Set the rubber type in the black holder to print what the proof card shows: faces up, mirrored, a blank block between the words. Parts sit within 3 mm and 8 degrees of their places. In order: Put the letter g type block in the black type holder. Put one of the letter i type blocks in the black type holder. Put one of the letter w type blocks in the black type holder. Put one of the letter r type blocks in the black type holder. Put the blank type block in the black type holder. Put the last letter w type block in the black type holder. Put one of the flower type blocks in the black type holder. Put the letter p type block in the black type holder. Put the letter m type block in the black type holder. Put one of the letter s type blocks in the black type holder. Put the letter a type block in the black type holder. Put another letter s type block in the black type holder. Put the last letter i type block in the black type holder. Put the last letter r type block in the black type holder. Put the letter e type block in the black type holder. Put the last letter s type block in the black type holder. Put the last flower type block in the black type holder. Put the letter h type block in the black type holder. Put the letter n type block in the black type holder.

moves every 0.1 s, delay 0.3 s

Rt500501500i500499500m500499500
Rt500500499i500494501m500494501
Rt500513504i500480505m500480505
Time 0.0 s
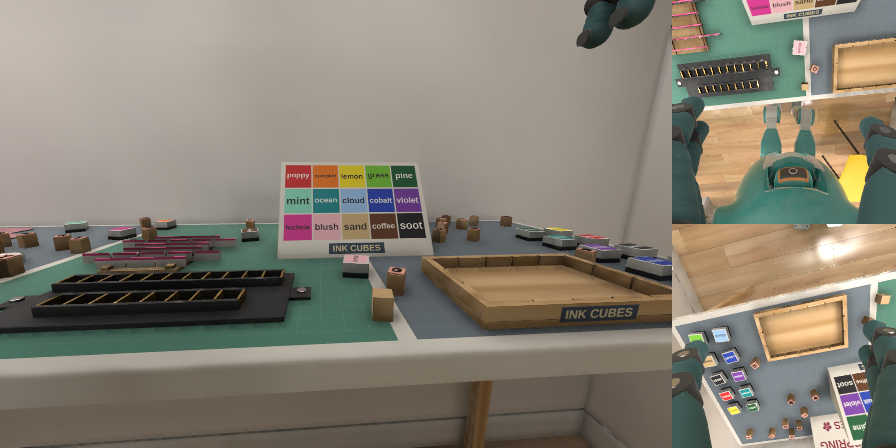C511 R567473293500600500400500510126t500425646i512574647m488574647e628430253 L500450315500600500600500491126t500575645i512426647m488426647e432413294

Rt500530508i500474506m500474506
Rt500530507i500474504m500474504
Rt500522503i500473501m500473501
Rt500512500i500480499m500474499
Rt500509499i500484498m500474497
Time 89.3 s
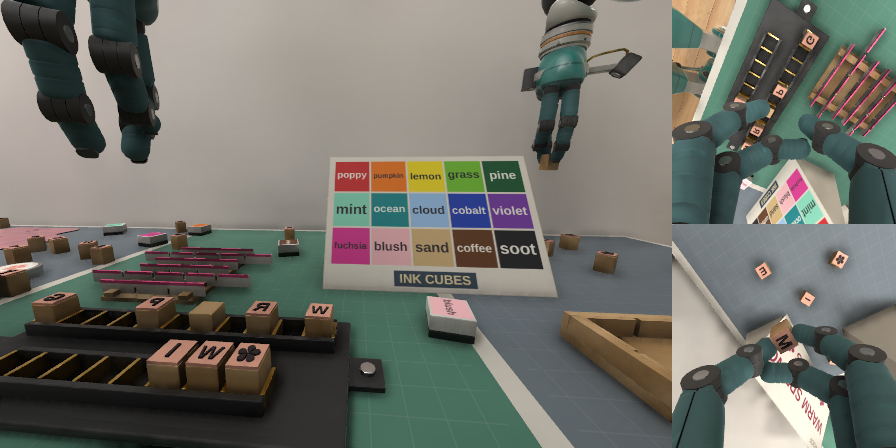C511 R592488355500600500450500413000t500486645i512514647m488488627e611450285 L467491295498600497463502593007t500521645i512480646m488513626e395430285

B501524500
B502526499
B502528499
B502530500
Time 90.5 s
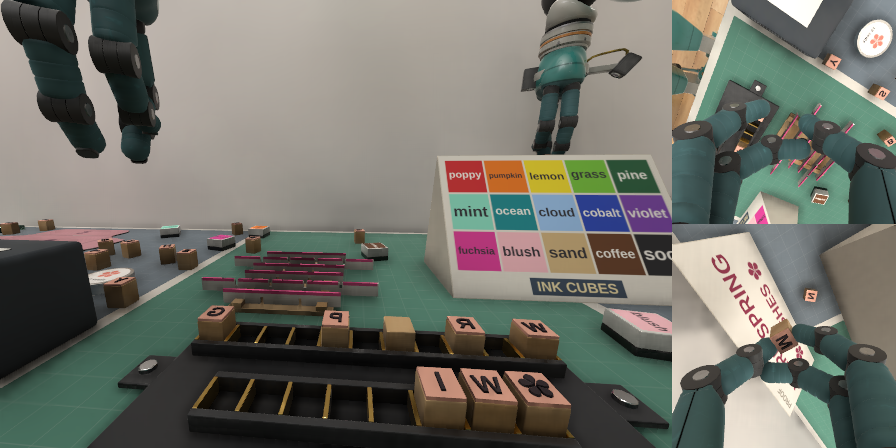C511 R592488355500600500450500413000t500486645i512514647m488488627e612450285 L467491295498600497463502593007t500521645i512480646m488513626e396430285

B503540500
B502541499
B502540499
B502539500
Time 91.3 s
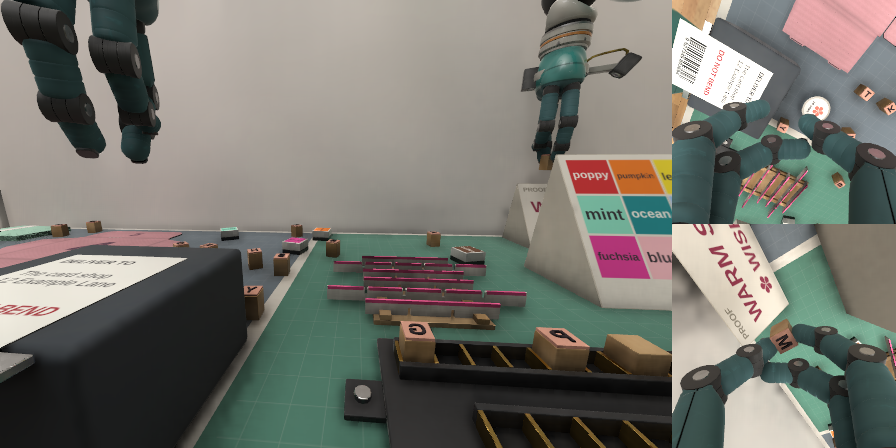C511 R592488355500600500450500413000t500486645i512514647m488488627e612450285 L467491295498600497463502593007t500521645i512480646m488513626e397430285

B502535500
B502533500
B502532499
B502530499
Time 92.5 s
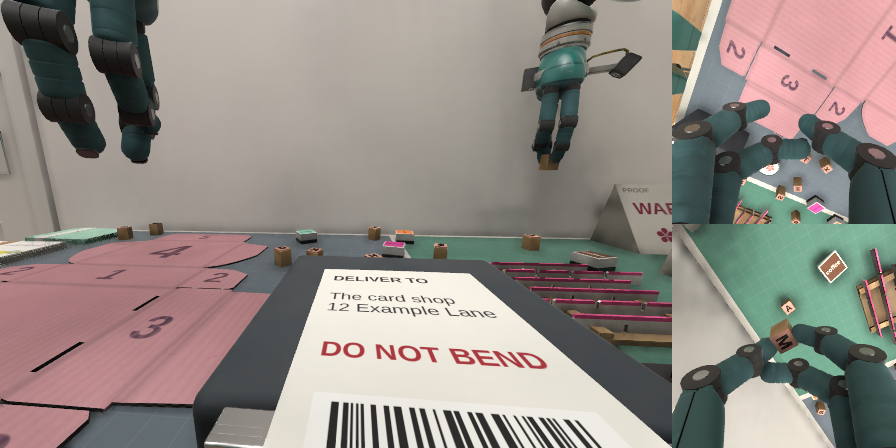C511 R592488355500600500450500413000t500486645i512514647m488488627e611450285 L467491295498600497463502593007t500521645i512480646m488513626e396430285

B501508500
B500505500
B500503500
hold
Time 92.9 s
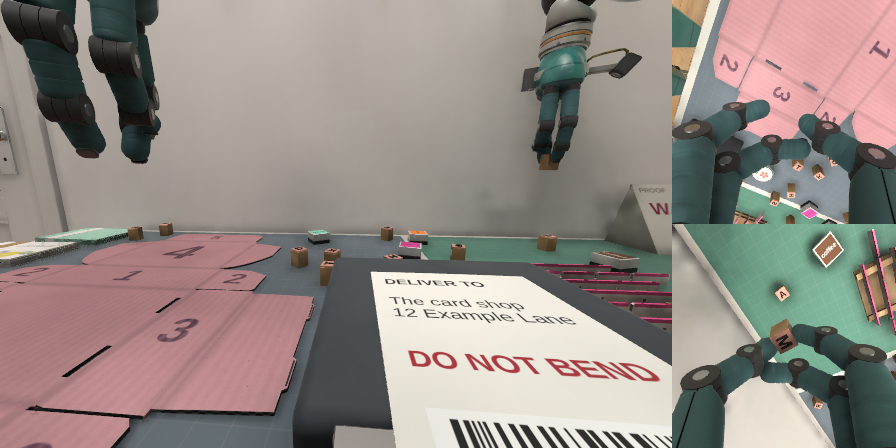C511 R592488355500600500450500413000t500486645i512514647m488488627e610450285 L467491295498600497463502593007t500521645i512480646m488513626e395430285

hold
hold
hold
L500500500
hold
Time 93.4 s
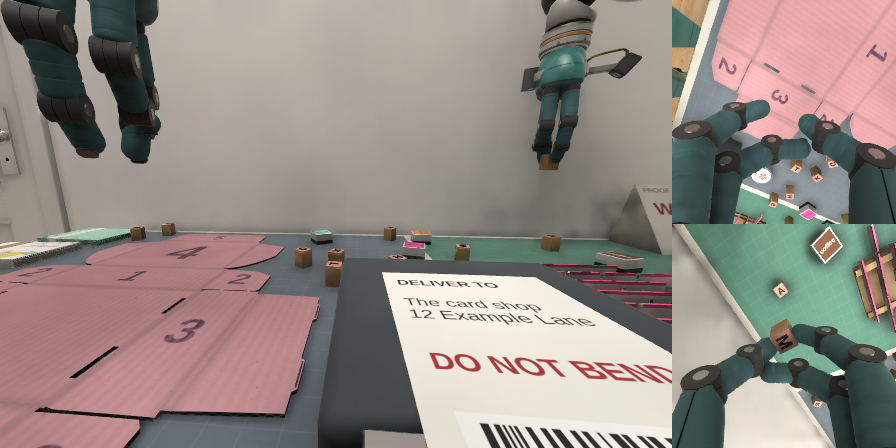C511 R592488355500600500450500413000t500486645i512514647m488488627e610450285 L467491295498600497463502593007t500521645i512480646m488513626e395430285

hold
R502502491500510500500 L493503508500504500500
R503505481500522500500 L485505518500509500500
R505508471500533500500 L478508528500513500500
R506510464499541500500 L473510534501516499500
R507511459499547501500e530498466 L468511538501518499500
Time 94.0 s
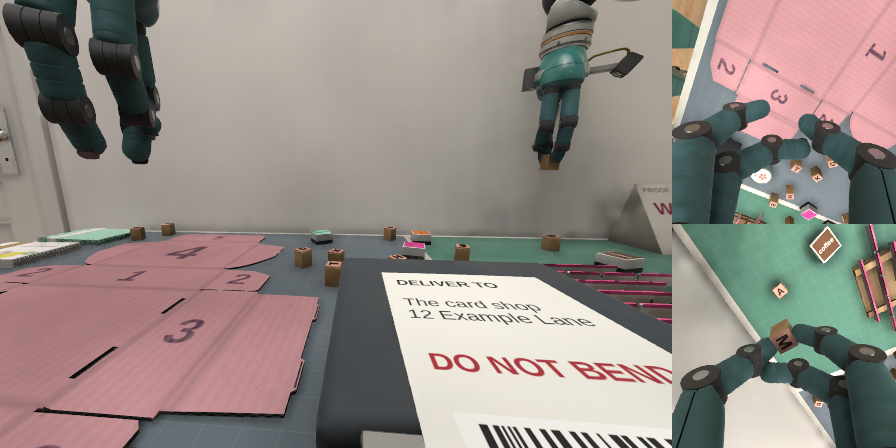C511 R593489353500600500445500416000t500486645i512514647m488488627e612450284 L466492297498600497465502594007t500521645i512480646m488513626e394431285

R507511458499549501500 L467512540501519500500
R507512457499550501500 L467512540501520500500
R507513456499551501500 L467512541501520500500
R508512456499551501500 L466510541501520500500
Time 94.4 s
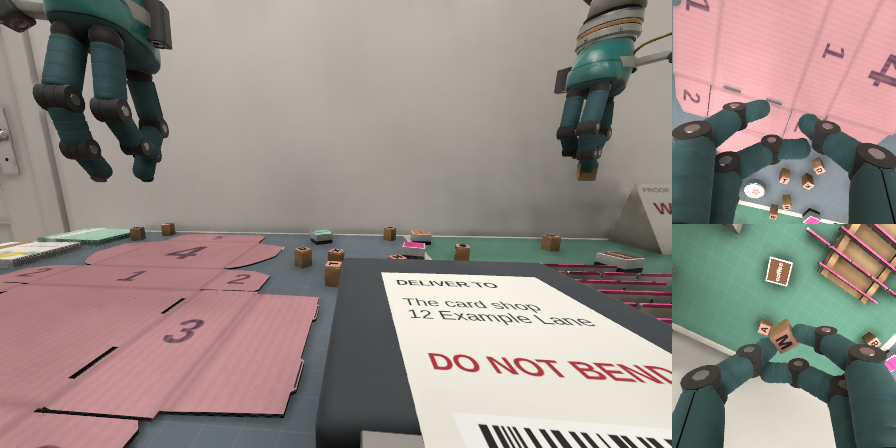C511 R595493338500600500408500460000t500486645i512514647m488488627e624451272 L455496311498600497487502599007t500521645i512480646m488513626e387437281

R507511457500550501500 L466508541501520500500e499505501
R507511457500550501500 L466504542501520499500e501504503
R507509456499550501500 L467501542502520499500e504502506
R507505457500550501500 L467504541501520500500e506505510
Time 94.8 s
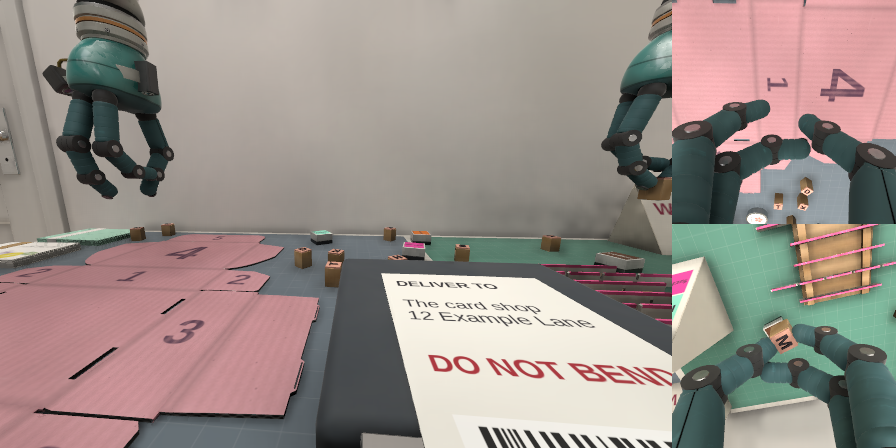C511 R598498319499600501405499532000t500486645i512514647m488488627e634450255 L440501328498600498516502599007t500521645i512480646m488513626e384442280

R508503456500551501500 L467509541501520500500e508508513
R508507457500550501500 L468515540501520499500e510509515
R507513458500549501500 L469518539501519500500e513511518
R506517461500546501500 L472517536501518500500
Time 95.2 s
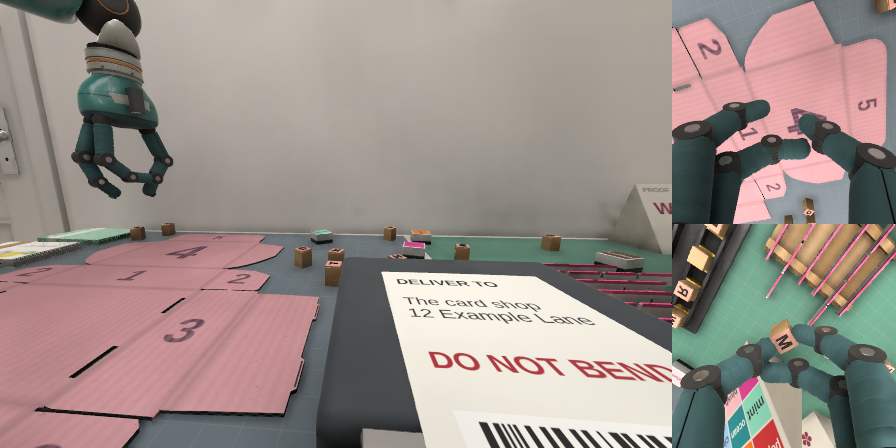C511 R600502300499600502453497588000t500486645i512514647m488488627e639446236 L425503346499600499544501590007t500521645i512480646m488513626e386443283

R506518466500540500500e495495464 L476516531501515500500
R505516474500531500500 L482514524501511500500
R503514483500520500500 L489511516501508500500
R501509491499510500500 L495506508
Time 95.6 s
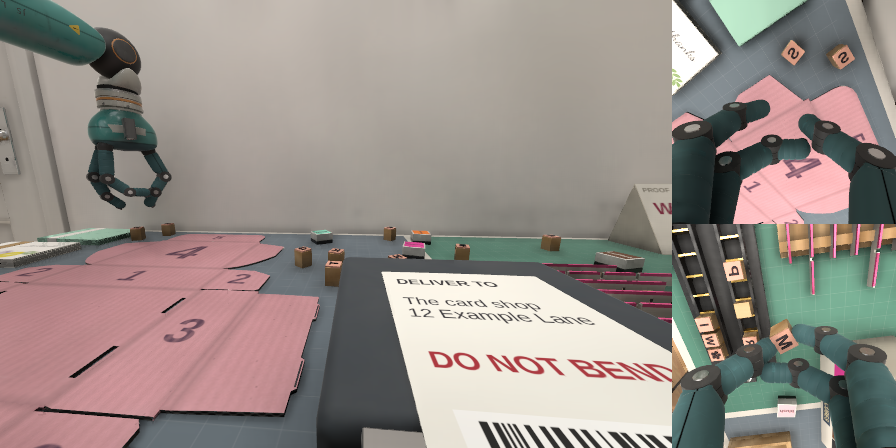C511 R603507282500600504522497597000t500486645i512514647m488488627e639442216 L412510363500600499567501575007t500521645i512480646m488513626e391448291

hold
L500500500
hold
R500500500
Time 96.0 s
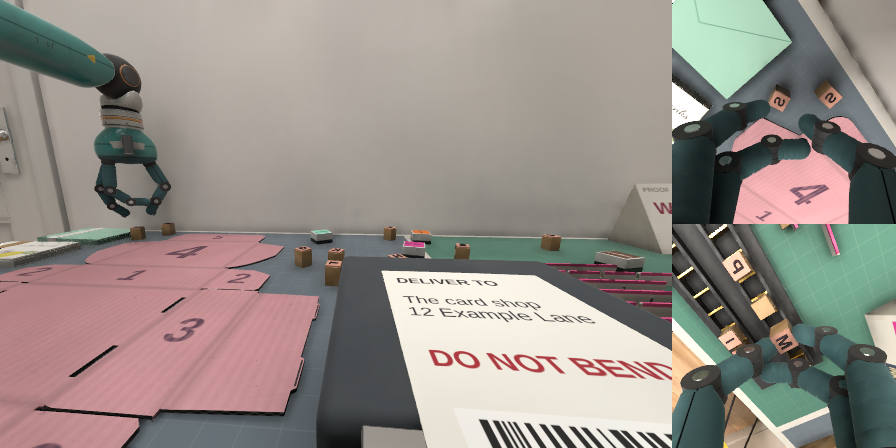C511 R604513274501600503553497585000t500486645i512514647m488488627e637440208 L406514370500600500575500566007t500521645i512480646m488513626e396452296

R498502498 L499502498500501500500
R496504495 L497504497
R497505496 L497506498
R499506499 L499507499
R500508500 L500510500
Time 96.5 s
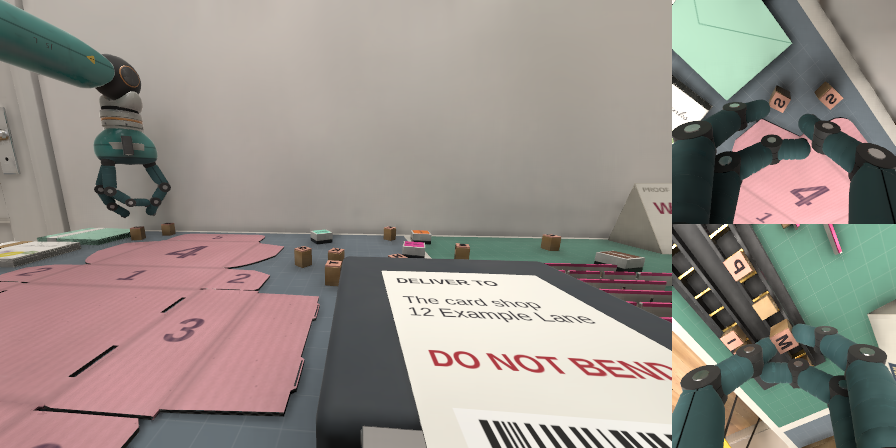C511 R604513273501600503553497585000t500486645i512514647m488488627e637440208 L406514370500600500576500565007t500521645i512480646m488513626e395452296

R500509500 L500512500
R500509500 L500512500
R500508500 L500510500
R500508500 L500507500
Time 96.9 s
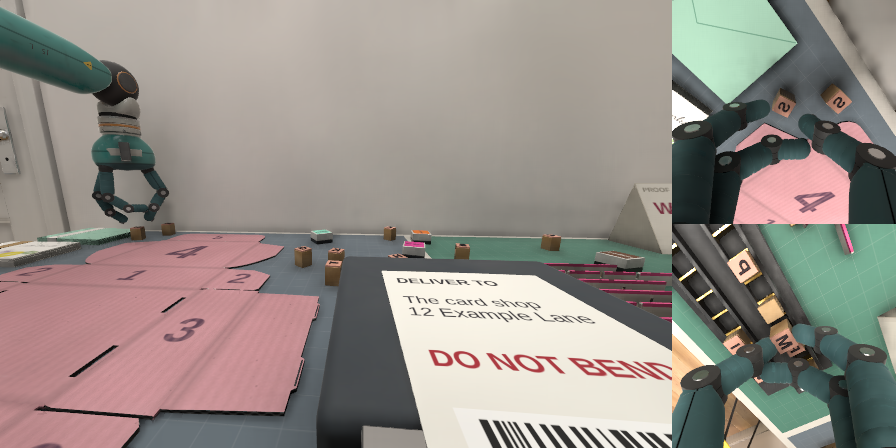C511 R603516272501600503553497585000t500486645i512514647m488488627e637440208 L405518369500600500576500565007t500521645i512480646m488513626e395453295

R500509500 L500505500
hold
R500502500
hold
